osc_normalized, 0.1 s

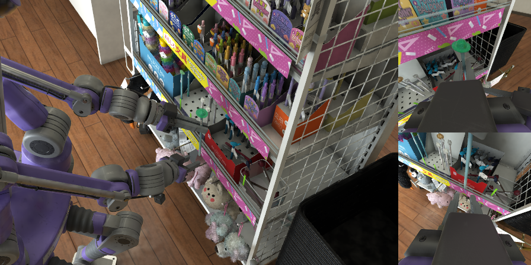R 369 198 670, 33 75 -58, 91 -40 0, 26. L 391 242 779, 89 19 -41, 21 -98 0, 6. Camera 475 -586 1723, -7 65 -76, 99 16 4

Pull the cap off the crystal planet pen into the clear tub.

[0.008, 0.021, 0.000, 0.013, 0.002, 0.000, 0.35, 0.000, 0.000, 0.000, 0.000, 0.000, 0.000, 1.00]
